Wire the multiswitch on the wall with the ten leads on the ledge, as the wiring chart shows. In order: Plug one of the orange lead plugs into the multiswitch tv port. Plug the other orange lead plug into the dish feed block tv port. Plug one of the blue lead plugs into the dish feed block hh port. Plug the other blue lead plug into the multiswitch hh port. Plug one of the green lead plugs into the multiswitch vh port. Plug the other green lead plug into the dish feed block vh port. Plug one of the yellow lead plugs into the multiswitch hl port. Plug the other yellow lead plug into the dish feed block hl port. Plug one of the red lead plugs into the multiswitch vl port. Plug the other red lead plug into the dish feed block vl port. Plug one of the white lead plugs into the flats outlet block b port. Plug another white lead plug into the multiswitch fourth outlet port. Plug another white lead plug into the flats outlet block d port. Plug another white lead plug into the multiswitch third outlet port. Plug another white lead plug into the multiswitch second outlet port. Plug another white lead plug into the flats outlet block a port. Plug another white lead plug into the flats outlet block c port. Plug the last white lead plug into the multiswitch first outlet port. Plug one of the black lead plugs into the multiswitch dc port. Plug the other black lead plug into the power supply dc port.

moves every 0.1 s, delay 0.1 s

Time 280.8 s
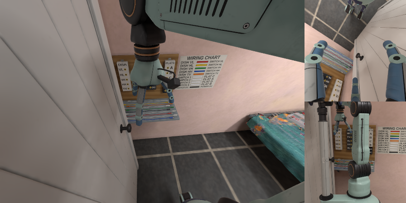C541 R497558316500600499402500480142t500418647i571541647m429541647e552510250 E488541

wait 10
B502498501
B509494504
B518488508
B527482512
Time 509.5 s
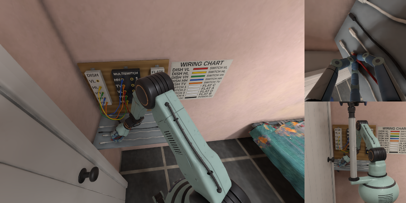C544 R434671338431570480567572520004t500496648i512506647m489506647e502551318 E475543

Rt500506496i491496496m510495495
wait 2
R500499500t500500498i496499498m505498497
R500498500t500490500i503503500m497502499
R500497500t500483501i507505501m492505500
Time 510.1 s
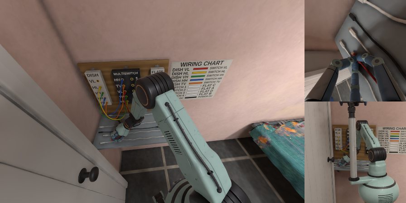C544 R434671338431570480567572520001t500496646i510505646m491505646e503551318 E475543

R500497500t500485501i508506501m492506501
R500495501i506504501m493504501
R499492503
R498490505i501500500
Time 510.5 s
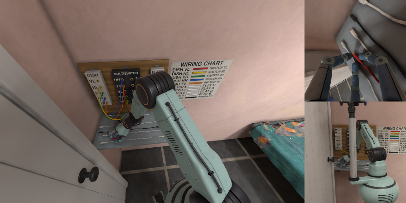C544 R434669338431570479567572520024t500480647i517510647m483510647e503549317 E475543

R499490505
R499494503
hold
R500500500
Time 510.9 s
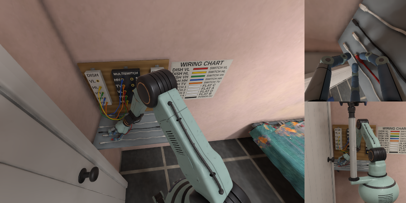C544 R433666340431570479567572520025t500480647i518510647m482510647e504548316 E475543

hold
Rt500505500i495497500m505498500
R499501499500500499500
R499503498t500505500m505497500
R498504497500500499500t500505500i495497500m505497500
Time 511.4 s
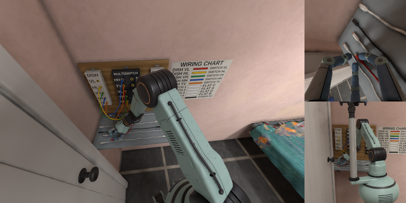C544 R433666339432570479567571520017t500484647i514508647m486509647e504548316 E475543

R498504496500501499500t500504498i495497497m505497497
R499504496501501499500t500502500i498499500m503498500
R499505496501501499500t500507497i491495495m509495495
R499505497t500499500i500500501m500500501
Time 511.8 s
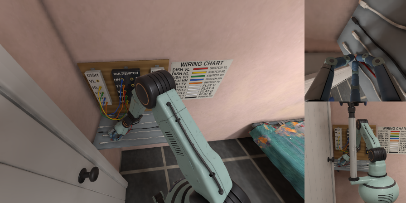C544 R432668338433571481569570520007t500488646i510506646m490506646e503548316 E475543

R499505499500500499500t500507497i491495495m509495495
R500505500t500498501i501501501m499501501
R500505500t500505499i494497497m506497497
R500505500t500502500i497499499m503499499
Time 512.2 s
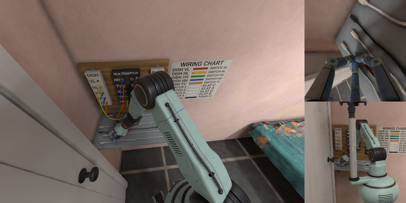C544 R432670337433572481569569519001t500490645i507504645m493503644e502549316 E475543

R500499500t500498501i502502502m496504503
Rt500498501i503504503
Ri503503502
Rm496504502
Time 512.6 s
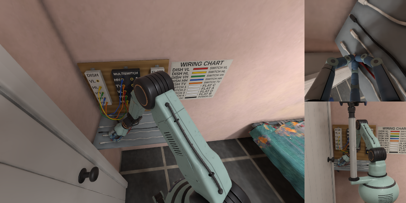C544 R432670337433572481569569519004t500489646i509505647m493503645e502549316 E475543

Rm496505503
Rm496505503
hold
R499501501i500499500m496506503
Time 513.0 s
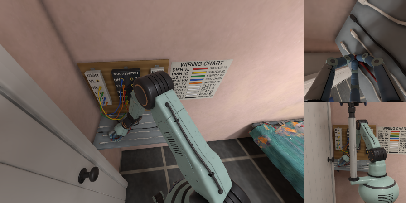C544 R432670337433572481569569519006t500489647i510506647m491503646e502549316 E475543

R499501503
R498501505m496507503
R498501506
R498501506t500498500i502501500m494509503
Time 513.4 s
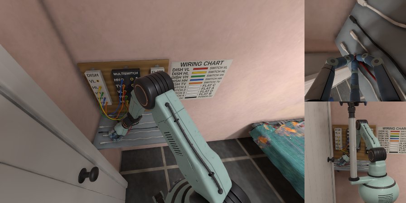C544 R432670339433572481569569519007t500489647i510505647m490503646e502550317 E475543

R498500504m495510502
R499498502501501501500t500498500m496510502
R500496502i501501500m497510502
R501496502500500501500t500493500i506504500m493512501
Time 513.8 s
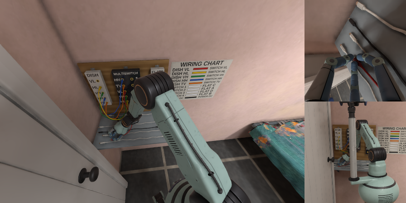C544 R431669340432571482569570519013t500487647i512506647m486507647e502549316 E475543

R502497503499499501500m492510500
R502499504499499501500
R502501503499500501500m494505500
hold
